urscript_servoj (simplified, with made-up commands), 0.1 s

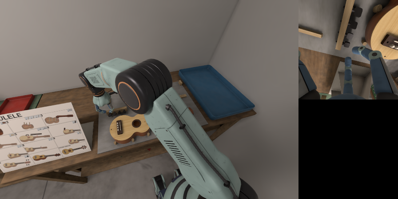R joints -34 41 72 -5 61 -132, 488 341 102, -1 0 -100, -98 20 1, 88, tips 0 -118 121, 17 10 147, -17 9 147. Torso joints 263. Base. Camera 47 190 667, 62 -16 -77, -26 -97 0
servoj([-0.5979, 0.7083, 1.2565, -0.0898, 1.0625, -2.2986])
rq_move(96)
set_thumb([0.000, -0.118, 0.121])
set_index([0.017, 0.010, 0.147])
set_middle([-0.017, 0.009, 0.147])
set_torso([0.263])
set_base([0.000, 0.000, 0.0000])

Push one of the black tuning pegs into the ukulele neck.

servoj([-0.5884, 0.7571, 1.2261, -0.0839, 1.0372, -2.5017])
rq_move(97)
set_thumb([0.000, -0.117, 0.122])
set_middle([-0.017, 0.009, 0.146])
